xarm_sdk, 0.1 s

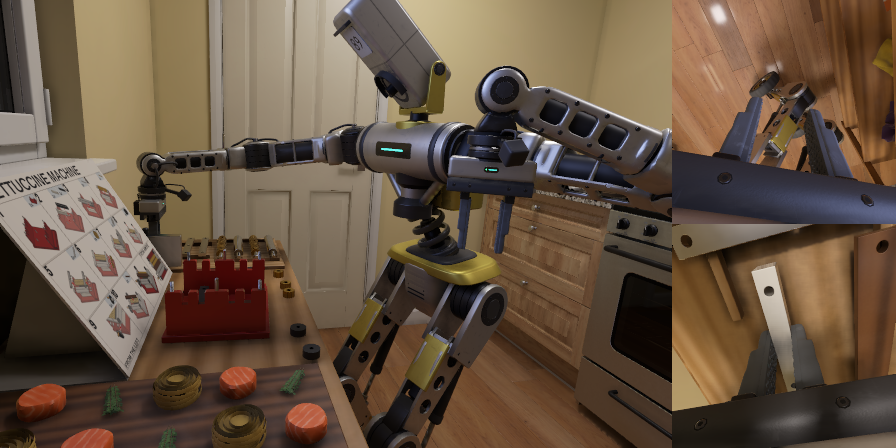R 546 -434 33, 0 0 -100, 31 95 0, 15. L 220 340 197, 0 0 -100, 64 -77 0, 40. Base. Camera 709 703 341, -53 -82 -22, -84 54 5
right.set_servo_cartesian([545.6, -433.6, 32.8, -179.9, 0.0, 161.7])
right.set_gripper_position(116)
left.set_servo_cartesian([220.0, 340.0, 197.1, 179.8, 0.0, 39.9])
left.set_gripper_position(306)
base.move(0.0, 0.0, 0.0)

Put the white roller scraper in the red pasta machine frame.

right.set_servo_cartesian([545.6, -433.6, 44.7, -179.9, 0.0, 161.7])
right.set_gripper_position(0)
